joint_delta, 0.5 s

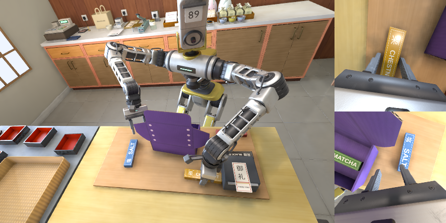R joints 121 27 -121 102 -78 48 13, 501 -51 98, 34 27 -90, 81 -57 14, 52. L joints -62 135 42 81 125 -60 -49, 525 300 26, 8 -19 -98, -92 -39 -1, 52. Torso joints 283. Base. Camera 825 436 700, -55 -49 -67, -56 82 -13

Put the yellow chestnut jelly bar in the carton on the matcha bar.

L500498501500501500498494
